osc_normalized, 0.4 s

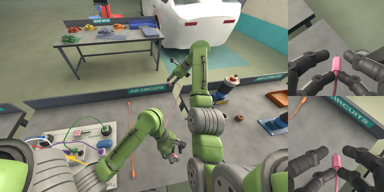R 621 -164 346, 21 26 -94, 77 -63 0, 19, tips 19 -18 147, 18 17 147, -18 9 146, -18 -8 145. L 212 -142 262, -27 -50 -82, -88 48 -1, 19, tips 18 18 147, 18 -17 146, -18 -8 146, -18 11 147. Base. Camera 110 0 819, 63 2 -78, 3 -100 0

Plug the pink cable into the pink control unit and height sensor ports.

[-0.002, 0.001, -0.001, 0.003, 0.001, 0.000, 0.69, 0.000, 0.000, 0.000, 0.000, 0.000, 0.000, 0.000, 0.000, 0.000, 0.000, 0.000, 0.000, -0.002, -0.002, -0.003, 0.000, 0.000, 0.000, 0.70, 0.000, 0.000, 0.000, 0.000, 0.000, 0.000, 0.000, 0.000, 0.000, 0.000, 0.000, 0.000, -0.113, 0.254, 0.063]
